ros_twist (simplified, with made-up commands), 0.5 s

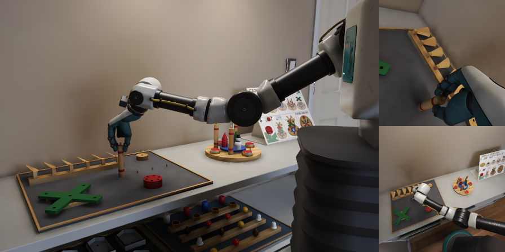R 705 -203 930, 1 0 -100, 98 -18 1, 15, tips 15 30 124, 24 60 126, 6 60 126, -10 40 66, -21 40 59. Base. Camera 228 692 1205, 25 -95 -20, -97 -26 0

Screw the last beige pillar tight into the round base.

twist: {linear: {x: 0.000, y: 0.000, z: 0.000}, angular: {x: 0.00, y: 0.00, z: 0.00}}
gripper: {position: 0.000}
thumb: {thumb_x: 0.000, thumb_y: 0.018, thumb_z: -0.003}
index: {index_x: -0.002, index_y: 0.002, index_z: -0.002}
middle: {middle_x: 0.002, middle_y: -0.007, middle_z: -0.002}
ring: {ring_x: 0.000, ring_y: 0.001, ring_z: -0.009}
little: {little_x: -0.001, little_y: 0.000, little_z: -0.006}
cmd_vel: {linear: {x: 0.000, y: 0.000}, angular: {z: 0.000}}
